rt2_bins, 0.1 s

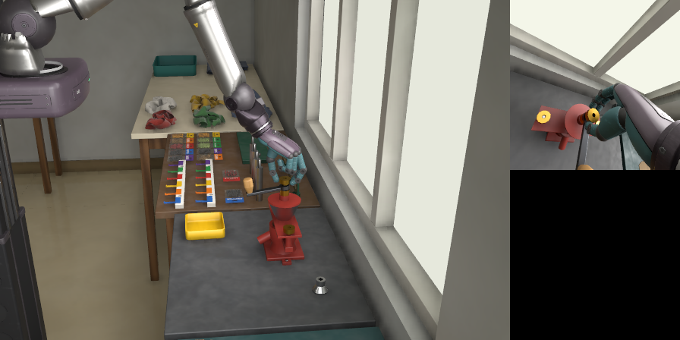R 629 21 213, 0 -1 -100, 95 -31 0, 28, tips 15 25 124, 24 68 125, 6 68 125, -10 40 66, -21 39 60. Base. Camera 423 -1215 751, 10 92 -38, 99 -10 0

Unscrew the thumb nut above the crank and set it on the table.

0 128 128 128 128 128 128 199 128 126 128 128 127 128 128 127 128 128 128 128 128 128 128 128 128 128
